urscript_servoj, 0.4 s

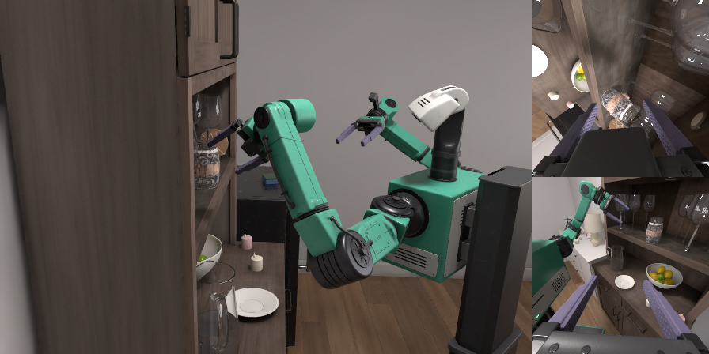R joints 74 57 -43 88 -39 87 -49, 402 -100 424, -8 93 -35, 100 6 -7, 80. L joints 105 107 -48 105 -82 85 -52, 371 418 457, 86 5 -51, 38 58 71, 80. Torso joints 753. Camera -432 1052 700, 70 -66 -27, -68 -73 2
servoj([1.2947, 0.9958, -0.7483, 1.5274, -0.6799, 1.5154, -0.8541]) # right
rq_move(0) # right
servoj([1.8250, 1.8739, -0.8359, 1.8256, -1.4242, 1.4921, -0.9160]) # left
rq_move(0) # left
set_torso([0.753])

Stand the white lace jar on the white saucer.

servoj([1.2943, 0.9965, -0.7479, 1.5284, -0.6793, 1.5155, -0.8541]) # right
servoj([1.7730, 1.7560, -0.8045, 1.7594, -1.4941, 1.5303, -1.1971]) # left
